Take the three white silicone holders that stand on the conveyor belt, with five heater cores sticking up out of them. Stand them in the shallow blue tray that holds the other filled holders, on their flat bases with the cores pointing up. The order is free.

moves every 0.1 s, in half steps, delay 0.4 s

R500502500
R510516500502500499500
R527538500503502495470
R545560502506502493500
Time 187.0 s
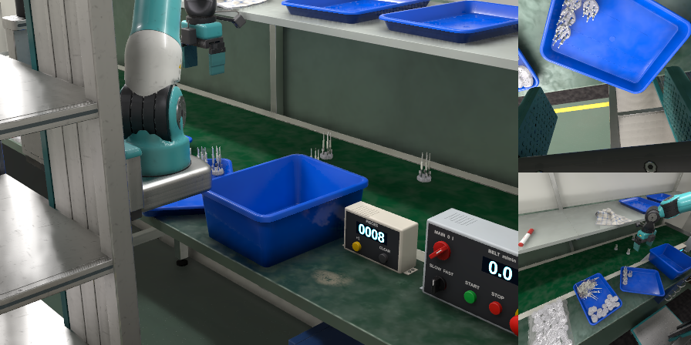C521 R467609700500600500566500425094e458525631

R555574503508502492500
R561582502509504490500
R564582500509504488500
R564582500511502488500
R566580501511502488500
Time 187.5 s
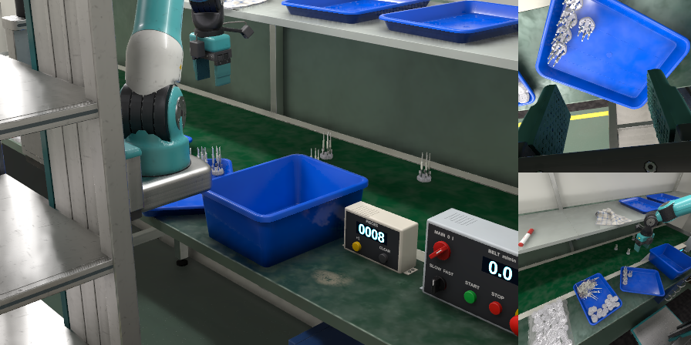C521 R474618701504600503565500424064e460527633

R567580501509504488500
R567576503509504490500
R571576504509504490500
R573574505509504490500
R570572506509502490500
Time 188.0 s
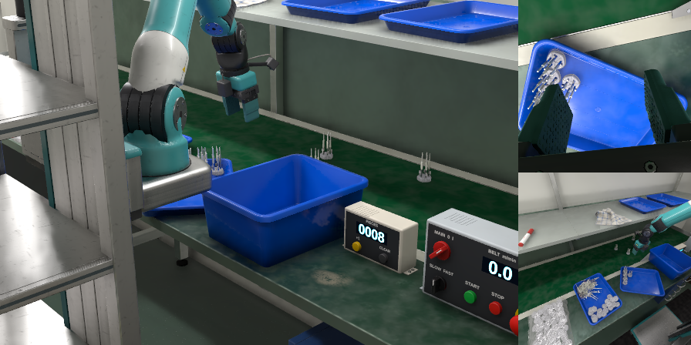C521 R492640701514598511563500422064e467534643

R574572507509502490500
R564558507506502491500
R552546506506502493500
R532526505
R512512501
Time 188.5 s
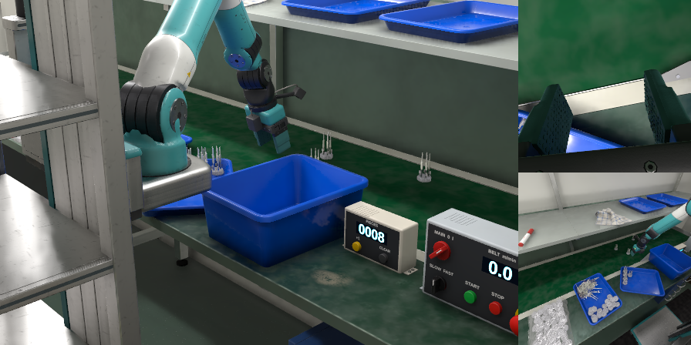C521 R511660702523596518561500420064e478547652

R502502500
hold
hold
R508506508503502497500
R524512520507502489500
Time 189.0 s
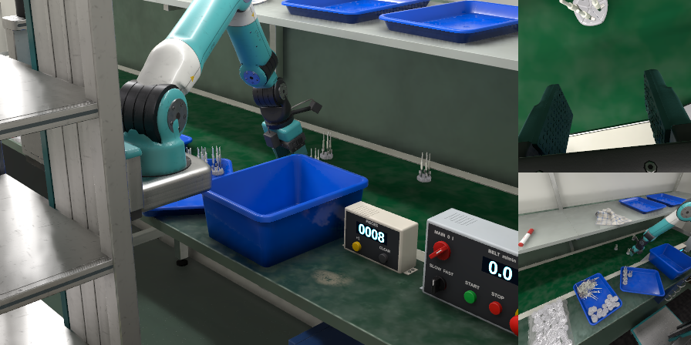C521 R520668703527594520560500420064e485556656

R538518531512500484500
R544518539514500483494
R547518538511500486500
R542518532506500491494
R537516527503500495500
R529512523
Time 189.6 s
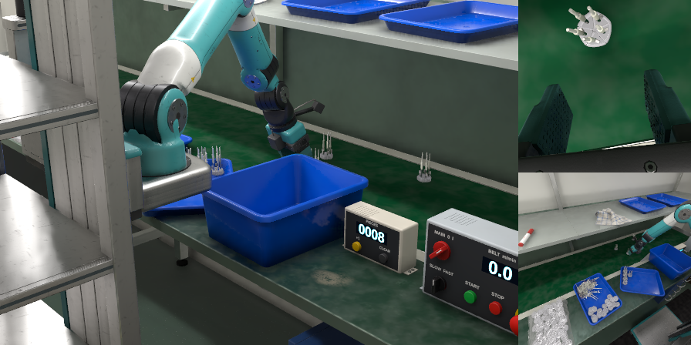C521 R525670707534591525559500420064e486560658

R519508515
R509504506
hold
R500502500500500500464
hold
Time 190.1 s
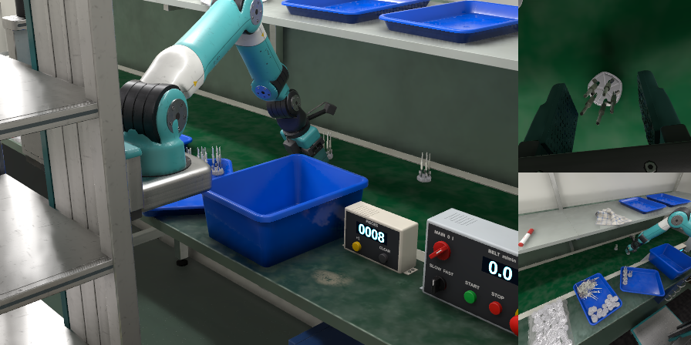C521 R536674715540587530559500419054e490569661

hold
hold
hold
R499486498
R497462497
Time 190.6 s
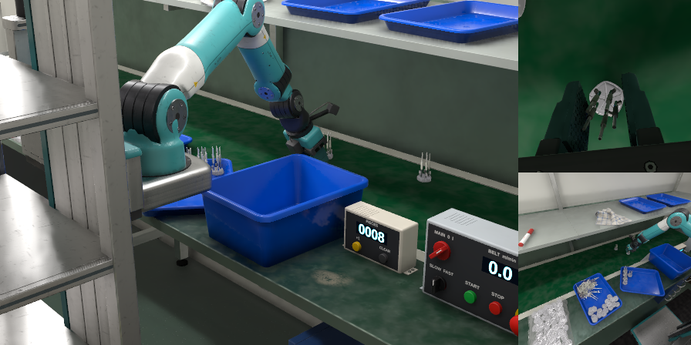C521 R537674716540587530559500419019e491570661

R495450497
R495454497
R497468497
R498486500
hold
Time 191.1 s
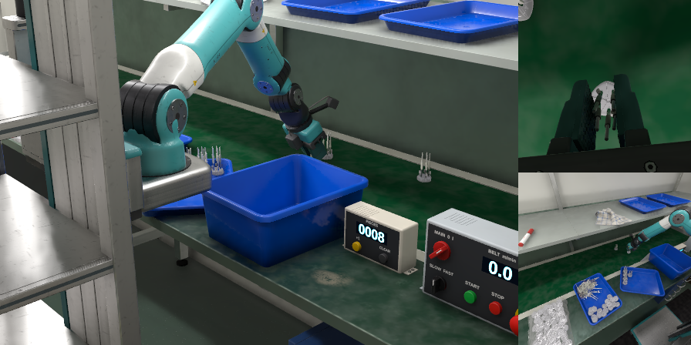C521 R536669716540586530559500419019e490567660

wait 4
R500504500
hold
hold
R497502497500498500500
R472500487498492500500
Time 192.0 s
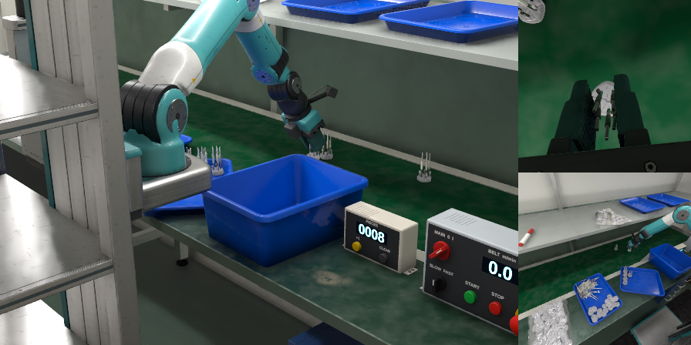C521 R535663715540587530559500419019e488561658

R444498477498486500500
R417494466498480500500
R403492457496474499500
R395486455496470499500
R397486455496472501500
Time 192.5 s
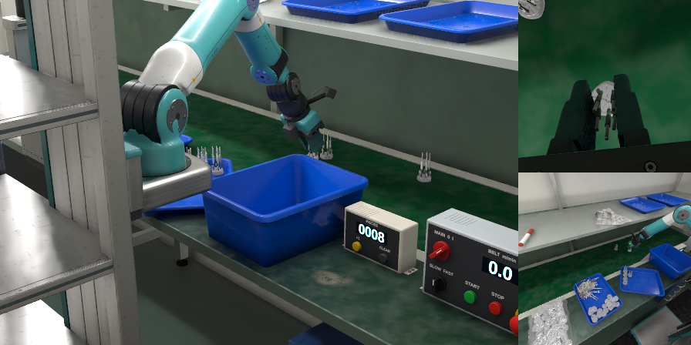C521 R533663714540587530561500421019e487560657

R398486454496472501500
R398486454496470501500
R397488457497470503500
R397490459497470503500
R395494465500470502500
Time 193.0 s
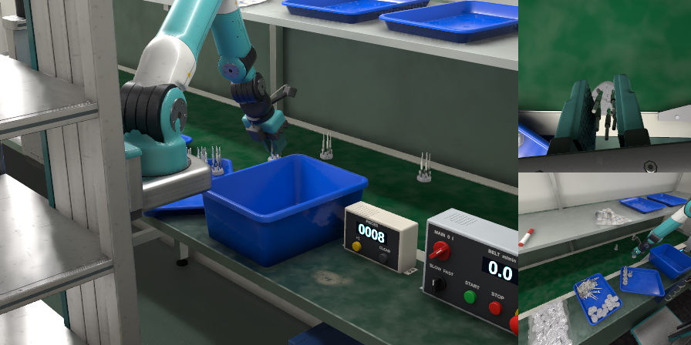C521 R505659702531587537579497439019e474545652

R389500474500468502500
R389506492501468502500
R387514509503466503500
R391524526505468503500
R402536533506472501500
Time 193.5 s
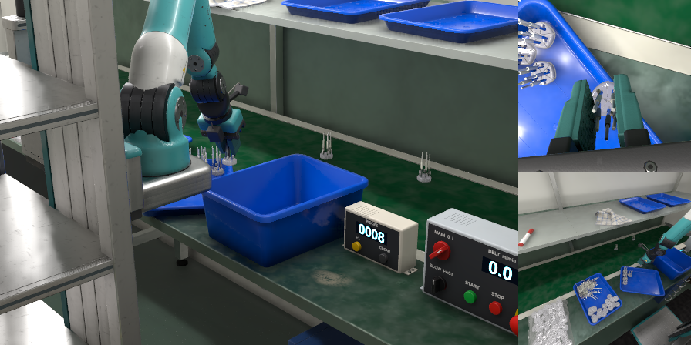C521 R479656692520588542592497462019e463538648

R437554524504482501500
R471568512
R493560503
R500540500502500500523
R502522500
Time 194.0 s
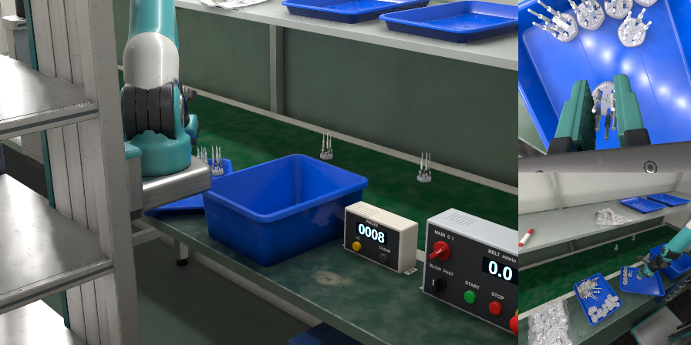C521 R451661695506587549599499490019e447542652

hold
R500502500
hold
hold
R501470496
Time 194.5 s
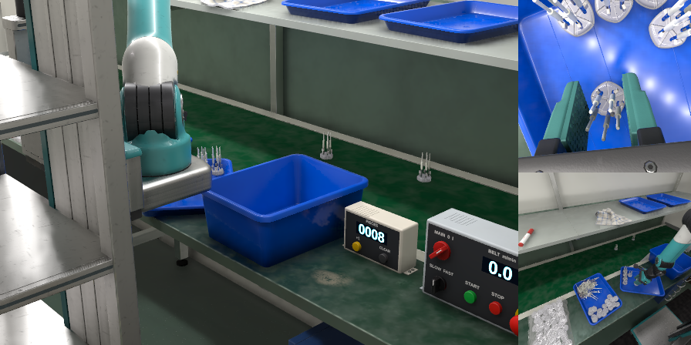C521 R447673697504586550600500493042e444553661

R504436493
R518418494500504500500
R539420501500512500506
R570434510500522498500
R593458522501528494516
R609480527502532492500
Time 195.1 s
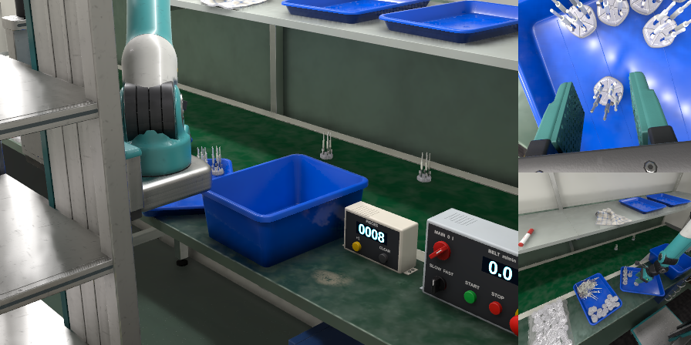C521 R448664696504586550600500493042e445546657

R611494528502534492500
R614506529502536492500
R611514526502536492500
R611522526502536492500
R609526525502534492500
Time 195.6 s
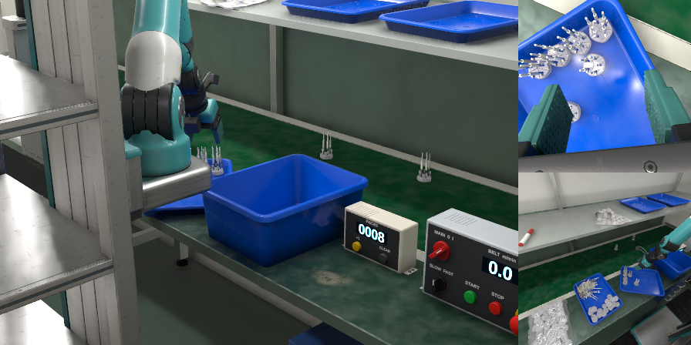C521 R470651700519585548595496470064e455536647

R610528524502534492500
R606530521502534490500
R606532521504534491500
R606532521504532493500
R607530519504532493500
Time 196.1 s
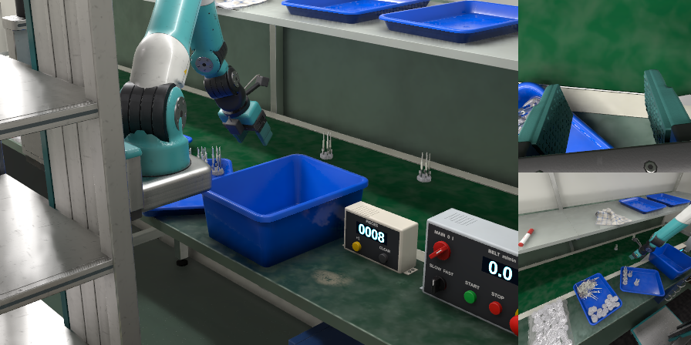C521 R500655707539583540580491441064e466544653

R609532517504534493500
R609530515504534493500
R606528510504532493500
R609526507505532495500
R610522503505532497500
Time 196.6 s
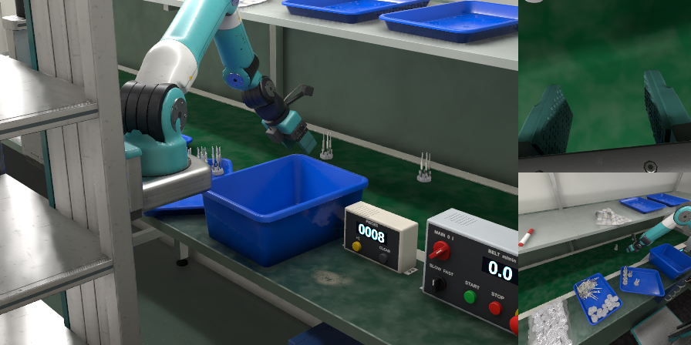C521 R530663712555579527557488419064e478559661

R610516495506528501500
R608512488507526504500
R603506479508524508500
R601504472510522511500
R580502474508516508500
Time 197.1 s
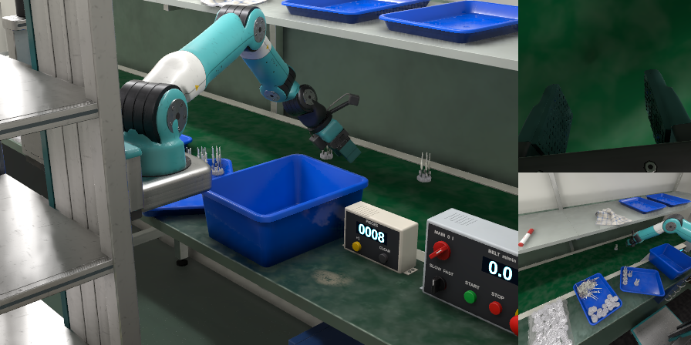C521 R559669714564576512529490405064e491578664

R554502480506510508500
R527500488
R509500496502502500500
R500504502
hold
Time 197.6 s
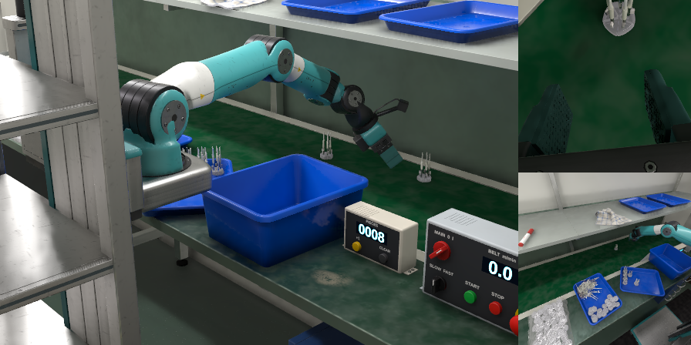C521 R584670707559580505511498401064e505594658

hold
R509504496500488498500
R519504490501476496500
R526504487501468496500
R525504489501466496500
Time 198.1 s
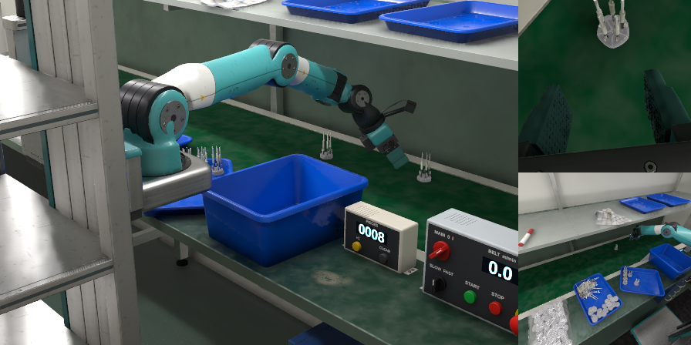C521 R587670706558581505509500400064e508596657

R526504486503466497500
R524502487503464497500
R526504486503464497500
R527504490503466497494
R535508500501474496500
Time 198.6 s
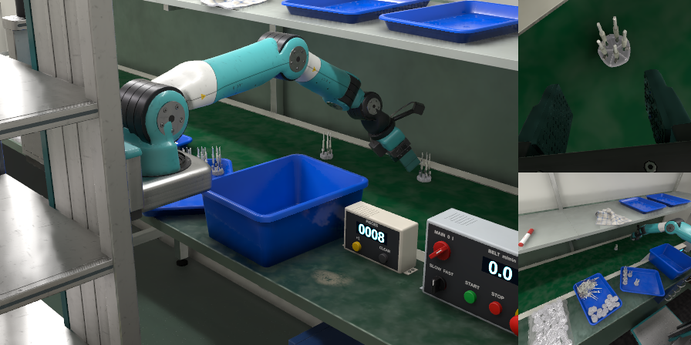C521 R593670703557579522536500407064e514590650

R540512513500482498496
R538514521
R532510522
R517508516
hold
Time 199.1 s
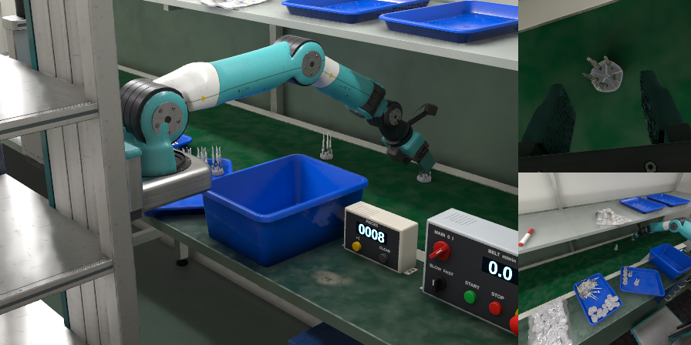C521 R601672703552577538560500420054e521595642

hold
R500502500500498500464
hold
hold
hold
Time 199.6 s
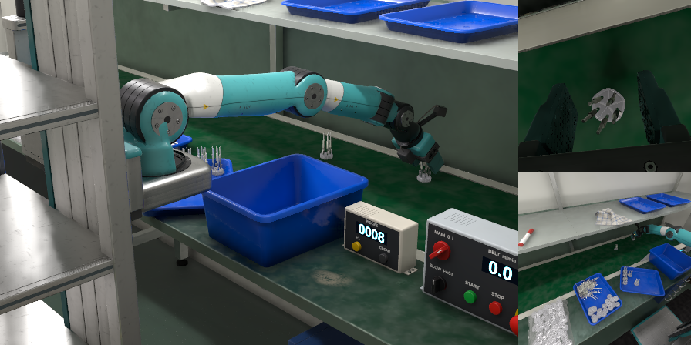C521 R605673706551577538560500420054e522608642

R500498500
R497476497
R495454497
R495446497
R495460497
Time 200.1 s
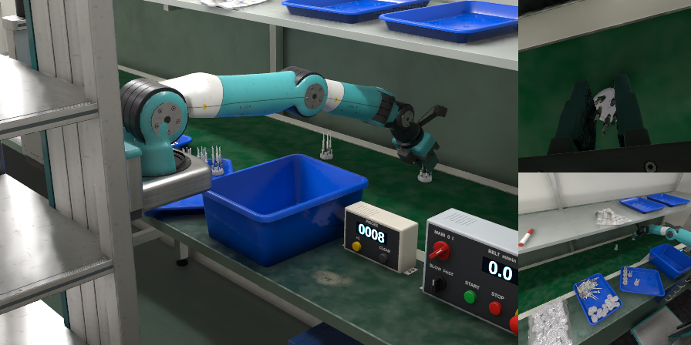C521 R605673706551577539561500421019e522608642

R497474497
hold
hold
hold
R491508514509492498500
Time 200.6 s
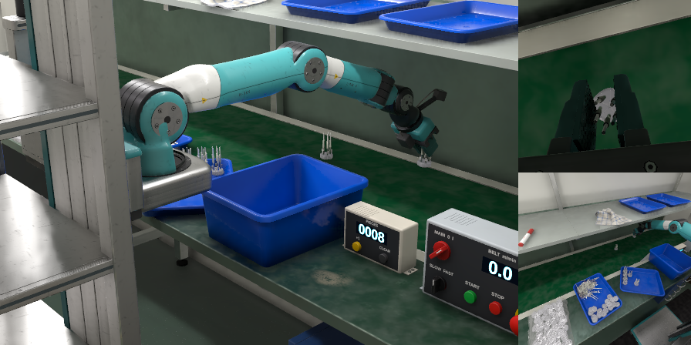C521 R604662705551577539561500421019e522594642

R479510528517482496500
R469510534521476497500
R461506534523474497500
R447504533525472498500
R436500528526472496500
R421502523524472495500
